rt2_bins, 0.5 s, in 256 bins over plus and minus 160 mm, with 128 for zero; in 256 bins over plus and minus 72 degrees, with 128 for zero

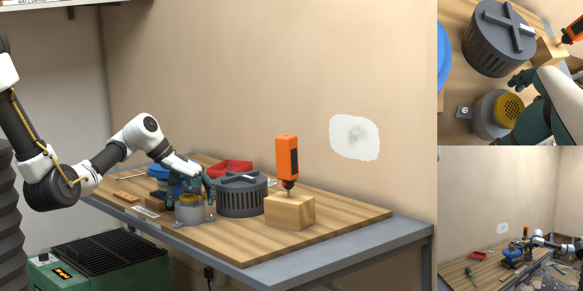R 443 -407 75, 0 0 -100, 44 -90 0, 89, tips 15 -5 124, 24 99 126, 6 99 125, -10 40 65, -22 40 59. Base. Camera -1123 -1270 640, 87 43 -23, 43 -90 -7

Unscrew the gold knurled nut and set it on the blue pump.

0 141 139 160 128 128 128 34 128 131 128 128 126 128 128 127 127 128 128 128 128 128 129 128 128 128
